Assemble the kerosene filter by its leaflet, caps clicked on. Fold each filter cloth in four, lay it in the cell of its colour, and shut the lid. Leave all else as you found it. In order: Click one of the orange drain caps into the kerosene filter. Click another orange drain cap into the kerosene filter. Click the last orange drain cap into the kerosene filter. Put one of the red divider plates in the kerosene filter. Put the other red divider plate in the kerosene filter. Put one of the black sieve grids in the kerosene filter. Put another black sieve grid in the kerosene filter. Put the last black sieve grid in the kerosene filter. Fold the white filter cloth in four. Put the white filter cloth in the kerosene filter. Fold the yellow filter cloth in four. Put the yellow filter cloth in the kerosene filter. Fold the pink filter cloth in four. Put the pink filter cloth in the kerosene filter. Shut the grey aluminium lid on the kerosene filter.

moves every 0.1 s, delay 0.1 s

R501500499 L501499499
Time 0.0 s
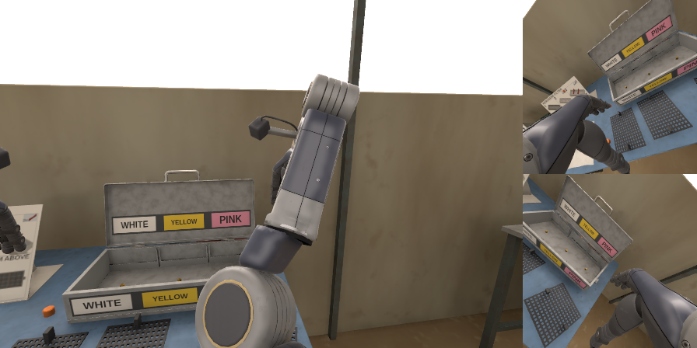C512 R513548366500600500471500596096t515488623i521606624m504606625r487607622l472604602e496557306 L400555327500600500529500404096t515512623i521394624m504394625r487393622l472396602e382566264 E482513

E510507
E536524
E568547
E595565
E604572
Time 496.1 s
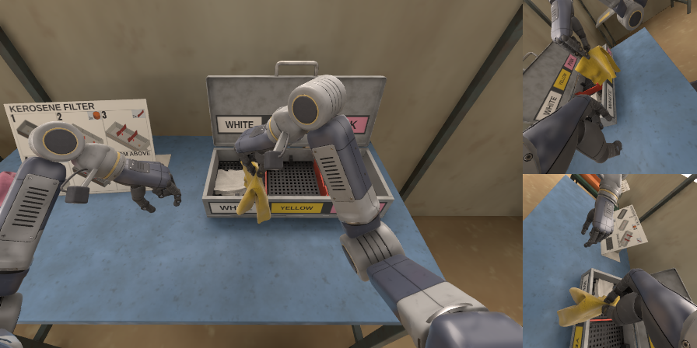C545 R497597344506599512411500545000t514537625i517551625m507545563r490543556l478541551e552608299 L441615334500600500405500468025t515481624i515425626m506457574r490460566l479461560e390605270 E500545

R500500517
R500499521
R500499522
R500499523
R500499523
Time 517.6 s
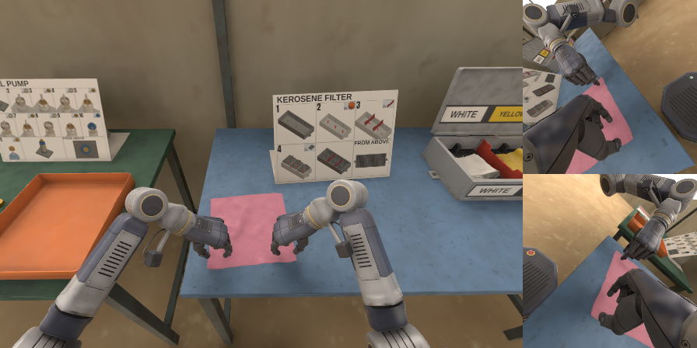C545 R516649320500600500400500496020t515523624i515571626m507544574r490541566l478539559e560635261 L470649318500600500400500496019t515477624i515429625m506457575r490459566l478461559e407625260 E500545

R497504499 L504504497
R498505499500499500500 L502505498500499500500
R500505499 L501505499
R500505499 L500505499
R500504499 L500504499
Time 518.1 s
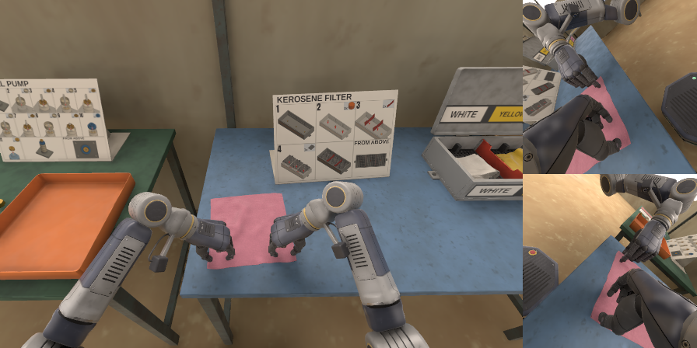C545 R515652320500600500400500494020t515523624i515571626m507544574r490541566l478539559e560635261 L471651318500600500400500494019t515477624i515429625m506457575r490459566l478461559e408626258 E500545

R500503499 L500503499
R501502499 L500502499
hold
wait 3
R499501499t500505501i500494500 L501501499t500495500i500504500
R498501499 L502501499
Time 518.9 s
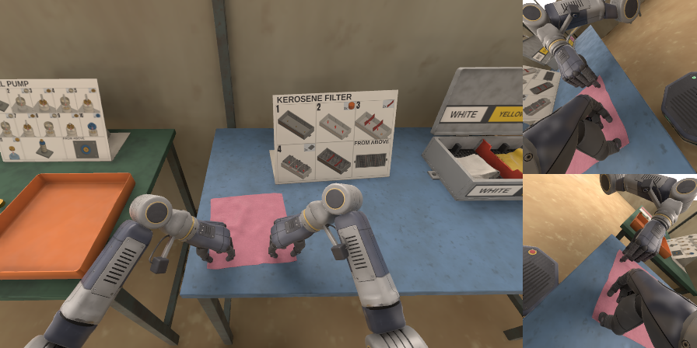C545 R515653320500600500400500494020t515523624i515571626m507544574r490541566l478539559e560635260 L471653318500600500400500494019t515477624i515429625m506457575r490459566l478461559e409627258 E500545

R498501499t500506500i500494500 L503501500t500495500i500505500
R497502499t500507499i500494499 L503501500t500495500i500505500
R497502499t500507499i500494499 L502501500i500505500
R497501499i500494500 L502501500t500495500i500505500
R497501499t500504500 L503501500t500495500i500505500
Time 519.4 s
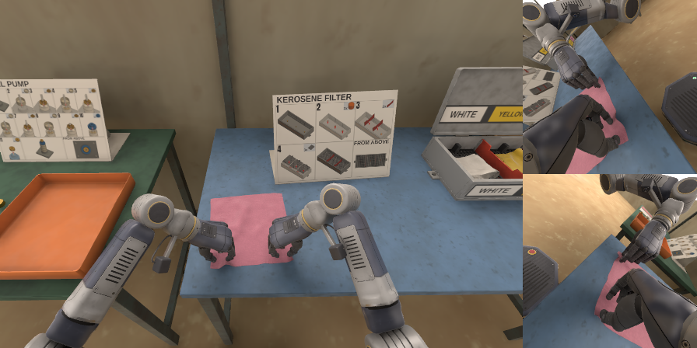C545 R514653320500600500400500494009t515529624i515562625m507544574r490541566l478539559e560635261 L472653318500600500400500494010t515471625i515434626m506457575r490459566l478461559e409627258 E500545

R497501499t500504500i500496500 Lt500495500i500506500
Rt501504500i501495500 L502501499t500495500i500506500
R498501499t501505500i501495500 L502501499t500495500i500506500
R497501499t501505500i501495500 L503501500t500495500i501507500
R497501499t500505500i500495499 Lt500494500i501507500
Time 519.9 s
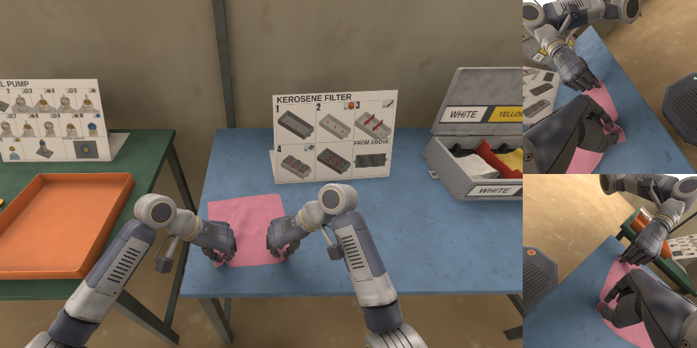C545 R513653320500600500400500494000t515534625i516555626m507544574r490541566l478539559e560635261 L473653318500600500400500494001t515465625i516442626m506457575r490459566l478461559e409627259 E500545

R497501499t500506500i500495499 L502502499t500494500i501507499
Rt500507500i501495499 L502502499t500493500i501508498
R499502499t500508499i501495498 Lt501493499
Rt501508498i501493498 Li500501500
Rt502516494i503485495m500500498r500500498l501500498 Lt502489496i502509497m501500498r500500499l500500499
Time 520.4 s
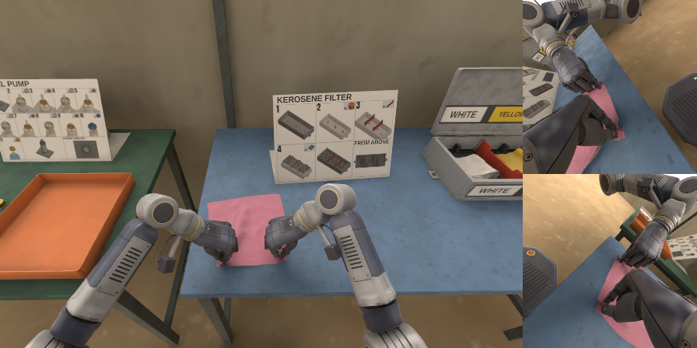C545 R512653320500600500400500494000t514538626i517553626m507544574r490541566l478539559e560635261 L474653318500600500400500494000t514460626i517450625m506457575r490459566l478461559e410627260 E500545

Rt503523491i504478491m500500497r500500497 Lt503482492i503516493m501500497r500500497l500500497
Rt503524490i504477490m500500497l501500497 Lt503477490i504521490m500500497l501500497
Ri502477490m500500497r500500497 Lm500500497r500500497
Rm500500497r500500497l500500498 Lm500500497r500500497l501499498
Ri504478490m500500497l500500498 Lm500500497l501499498
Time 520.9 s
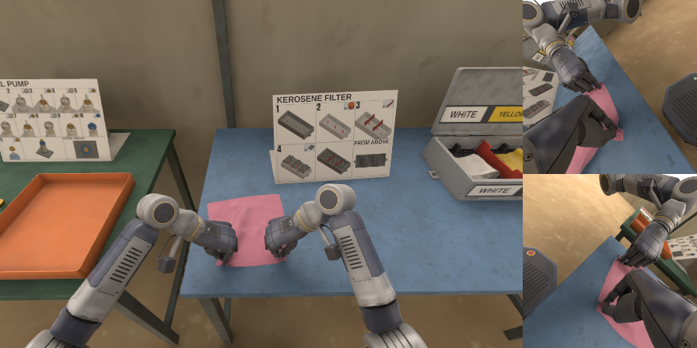C545 R512653320500600500400500494000t514538625i516552626m507544570r490540562l479539556e559635261 L475653318500600500400500494000t512458624i517451625m506456571r490459563l479461557e410627260 E500545

Rt503526489i504477489m500500497r500500497l500501498 L500500500t506476491i504521490m500500497r500500497l500500498
R500500500t503527489i504476489m500500497l500501498 L500499500t506475490i504522489m500500497r500500497l500500498
R500497500i504475488m500500497r500501497l500501498 L500496500m500500497l500500498
R500492500m500500497l500501498e504497505 L500491500i504523489m500500497r500499497l500499498
R501488500m500501498l500501498 L500488501m500500497l500499498
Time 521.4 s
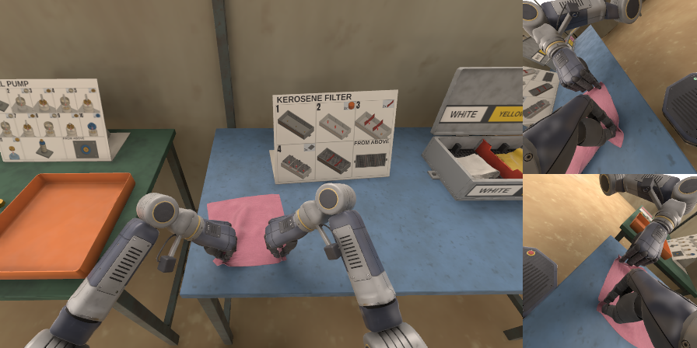C545 R512652320500600500400500494000t514538625i517552626m507544565r490541558l479541553e559635261 L474652318500600500400500494000t511457624i518450625m506456566r490459559l479460553e409627260 E500545

R502487501m500501498r499501499 L500487501m500499498
R501488501m500501499 L500487500t507475490i504523488r499499499l500499499
R500490500r500501499 L499490500m500499499
R500494500r500501499 L500495500r499499499
L500498500t505499500i499498501m500500501r500499500
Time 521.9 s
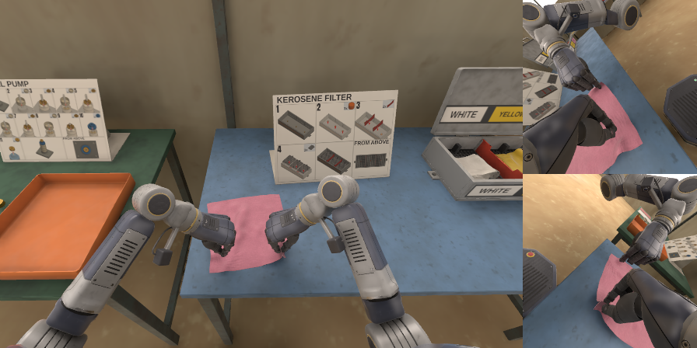C545 R512646321500600500400500494000t514538625i517552626m507545563r490542556l478542551e561633265 L474646319500600500400500494000t510457625i518452625m506455563r490458556l478458551e408625263 E500545

R501499499 L500499499t506488496i501509497m500501503r500500502l501501502
Li502512495m500501503
Lt504492497i501508497m500499498r500499499l500500499
Lt504499499i500498500m500500501r500500501l500500501
Li500497501m500501504r500501504l500501504
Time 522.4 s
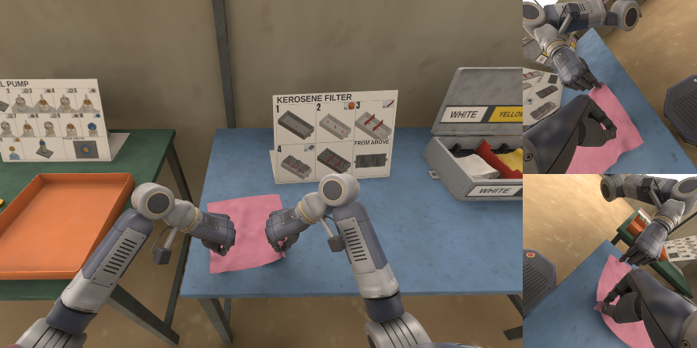C545 R512646321500600500400500494000t514538625i517552626m507545563r490543556l478542551e561633265 L474646319500600500400500494000t511459625i517452625m506456565r490458558l479459552e408625263 E500545

Lt503494498i501503499m500501506r500502505
R501500500 Lm500500503l501501502
Lr500501500
Lm500500499r500500499
R500500499
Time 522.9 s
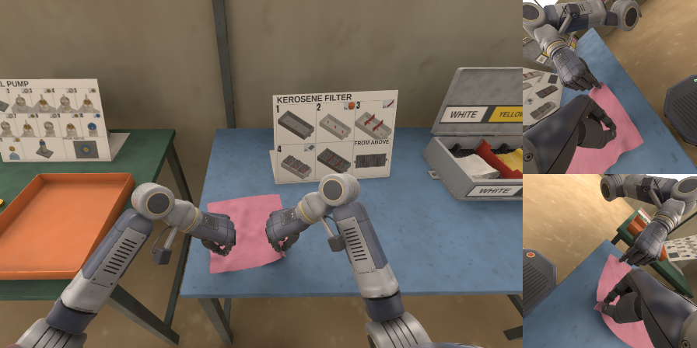C545 R512646321500600500400500494000t514538625i517552626m507545563r490543556l478542551e561633265 L474646319500600500400500494000t512459624i517449626m506456569r490459561l479460556e408625263 E500545

Lr500499499
Lt502499499i501500500r500499500
L500500498t502510500i499489501m500500503r500500502l500500502
L500501497t502522500i498477501m500500505r500500503l500501504
L501502496500499500500t501523500i498477500m500500505r500500503
L501502495m500500502l500500502
L501502495500499500500t500506500m500500501r500500502e499501495
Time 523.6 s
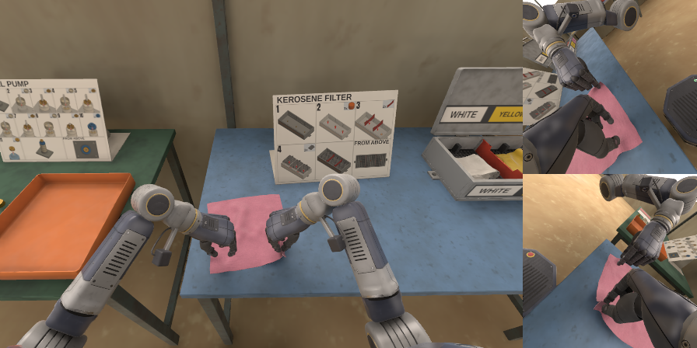C545 R512646321500600500400500494000t514538625i517552626m507545563r490543556l478542551e561633265 L474646318500600500400500494018t514477624i516429627m506457573r490459564l479461559e408625262 E500545

L500502495500499500500i499499499m500500501e499501495
L500502495500498500500r500501501e500502495
L500503495e502503495
L500503495t501499500i500501500
L500503496500499500500
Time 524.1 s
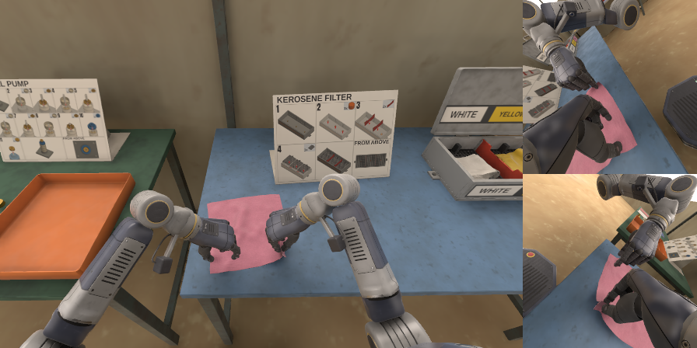C545 R512646321500600500400500494000t514538625i517552626m507545563r490543556l478542551e561633265 L474648316500600500400500491027t514483624i515424625m506457574r490460566l478461559e408626259 E500545

L501504497
L501504498
L500504498
L500505499
L500505499
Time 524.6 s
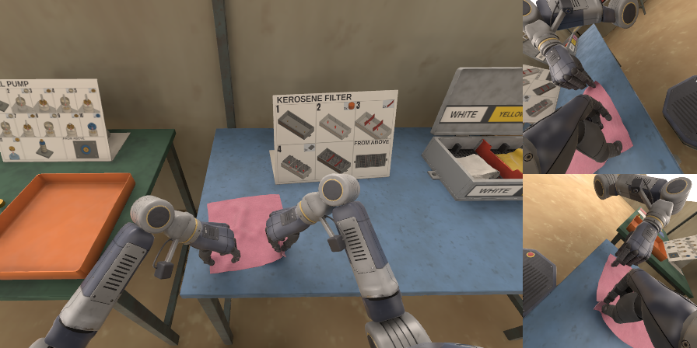C545 R512646321500600500400500494000t514538625i517552626m507545563r490543556l478542551e561633265 L474650315500600500400500490026t515482624i515425625m506457574r490460566l478461559e410628256 E500545

L500504499
L500504499
L500503499
L500502499
hold
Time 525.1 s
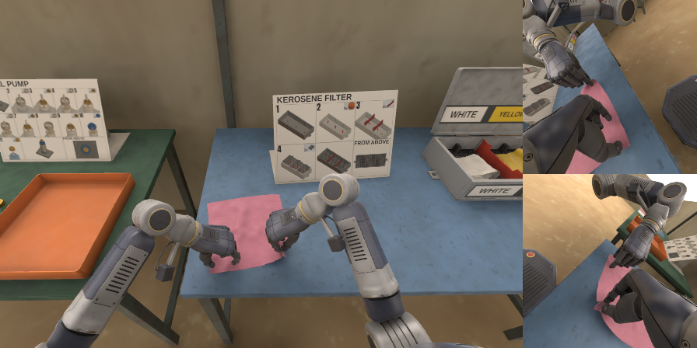C545 R512646321500600500400500494000t514538625i517552626m507545563r490543556l478542551e561633265 L474653315500600500400500490026t515482624i515425625m506457574r490460566l478461559e410629255 E500545

L501501499
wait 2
Lt500499500
Lt500495500i500504500
L502500499
L503500500t500495500i500505500
Lt500496500i500505500
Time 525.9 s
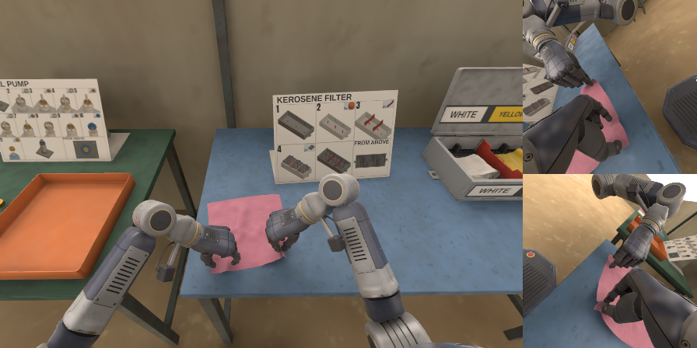C545 R512646321500600500400500494000t514538625i517552626m507545563r490543556l478542551e561633265 L475653315500600500400500490022t515479624i515427625m506457574r490460566l478461559e411629255 E500545

L502501499t500496500i500505500
L502501499t500496500i500505500
L502501499t500495500i500505500
L502501499t500495500i500505500
L503501499t500495500i500506500
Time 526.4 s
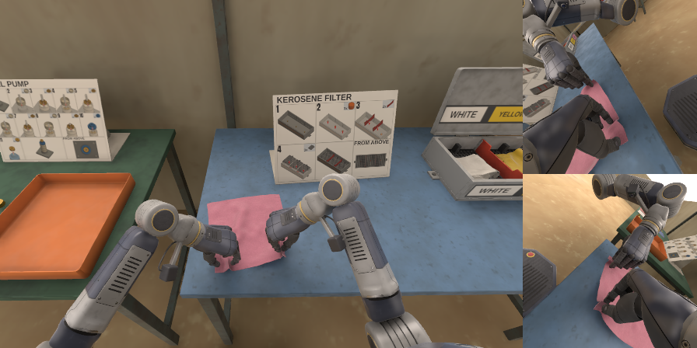C545 R512646321500600500400500494000t514538625i517552626m507545563r490543556l478542551e561633265 L476653315500600500400500490014t515474625i515433626m506457574r490460566l478461559e411629256 E500545

Lt500495500i501506500
L502501500t500495500i501506500
L502501500t500495500i501506500
L502501499t500495500i501507500
Lt500495500i501507500
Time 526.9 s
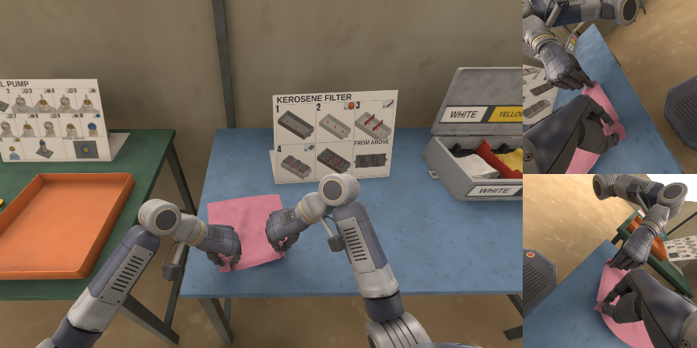C545 R512646321500600500400500494000t514538625i517552626m507545563r490543556l478542551e561633265 L477653315501600500400501490003t515467625i516440626m506457574r490460566l478461559e411629256 E500545

L502501499t500494500i501508499
Lt500494500i501509498
L502501499t500494499i501509497
Lt501489496i502512496m500500499
Lt502481493i503519493m500500497r500500497l501500497
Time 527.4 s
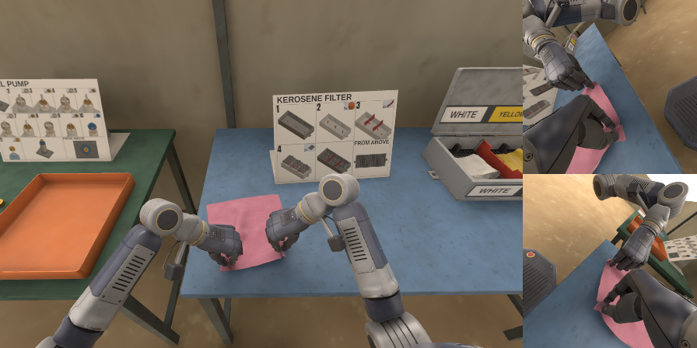C545 R512646321500600500400500494000t514538625i517552626m507545563r490543556l478542551e561633265 L478652315500600500400500490000t515464626i516446626m506457574r490460566l478461559e411629257 E500545

L500502499t503475490i505524489
Lm500500497r500500497
Lm500500497r500500497l501500498
Lm500500497l500500498
Lm500500497r500500497l500500498
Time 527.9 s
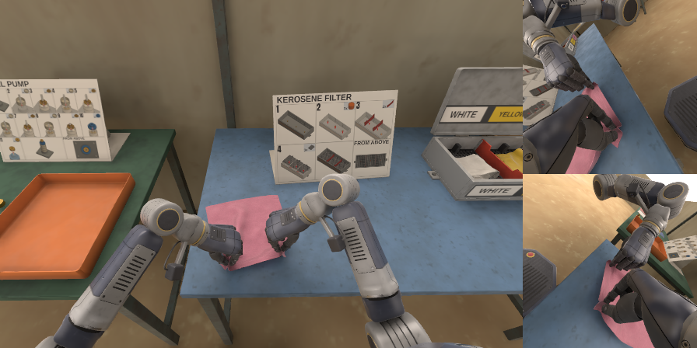C545 R512646321500600500400500494000t514538625i517552626m507545563r490543556l478542551e561633265 L478653315500600500400500490000t514462625i516447626m506456571r490460563l479461557e411629257 E500545

Rt503528488 Lt504475490i505526488m500500497r500500497l500500498
R501498500i505474487 L499499500t504474489i505527487m500500497l500499498
R500497500501500500500 L498496501501500501500t504473489m500500497r500499498l500499498
R500496500502499500500 L498491503502500501500m500500497l500499498
R500494500502499500500t504528488 L498485505502501500500m500499498r499499498
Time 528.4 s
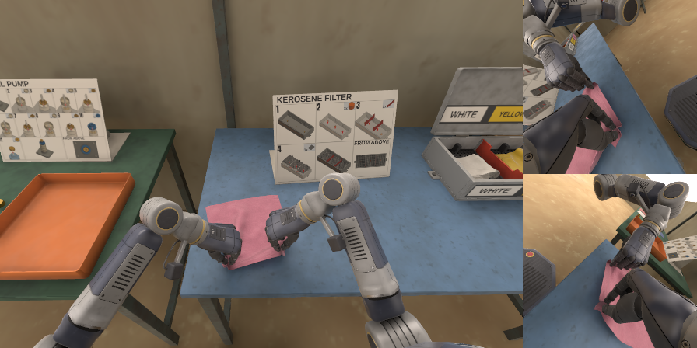C545 R512645321500600501400500494000t514539625i516552626m507545563r490543556l478542551e561633265 L478651316500600501400500490000t514462625i517447626m506456565r490459558l479460552e411628257 E500545

R500491501503499500500 L497479506503501500500i505528487r499499499l500499499
R499488503503499500500 L496475507503501501500m500499499
R499484504503499500500 L497473508503501501500r500498499
R500479505504500501500 L497473510504501500500
R500475507504500501500 L498473510504501500500e490485519
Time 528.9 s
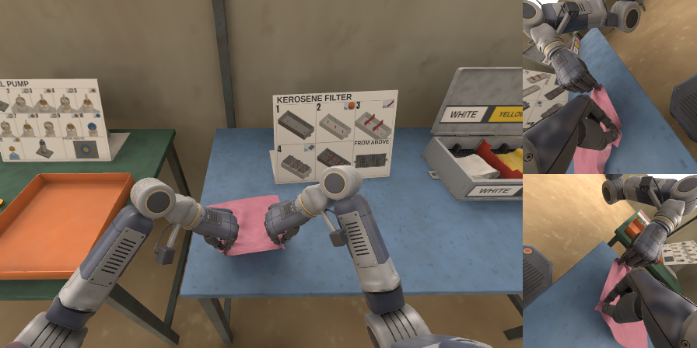C545 R512639324500600506400500492000t514539625i516552626m507545563r490543556l478542551e562631268 L476639320499600506400500492000t514463625i517448626m506455563r490458556l478459551e408624265 E500545

R499473508504501500500 L498472509504501500500
R499473507504501500500 L498472509504501501500
R499473507504501500500 L498473509504501501500
R500472508504501500500 L498473509504502500500
R500472507504501501500e507485519 L498473508504502500500
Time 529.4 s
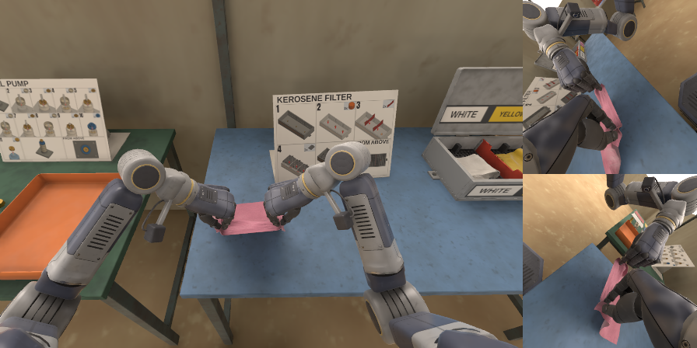C545 R511624328499599514400500494000t514539625i516552626m507545563r490543556l478542551e562627277 L475624326499599514400500494000t514463625i517448626m506455563r490457556l478459551e404615276 E500545

R499472505503502501500e515481520 L498472507
R500472504e518477522 L498471506502501501500
R500471503500502500500e519474522 L498471505501502500500
R500471502500502500500e519472521 L497471505500502500500
R499472502500502500500e516472519 L497472504500502500500
